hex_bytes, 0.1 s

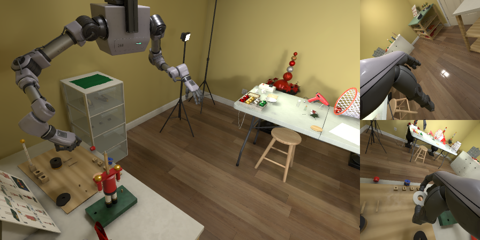R -479 690 814, -8 99 15, 92 2 39, 21, tips 15 22 108, 23 70 109, 5 45 63, -12 43 56, -28 40 51. L 135 659 1385, 15 99 1, -64 9 76, 96, tips 15 12 123, 26 -105 124, 5 -106 125, -16 -106 122, -40 -102 103. Base. Camera 898, 4 51 86, 100 -7 0

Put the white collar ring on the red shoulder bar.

7318B071A7B98358EFF17800800800800800800800800800800800800800800800800800800800800800000800800800800800800800800800800800800800800800800800800
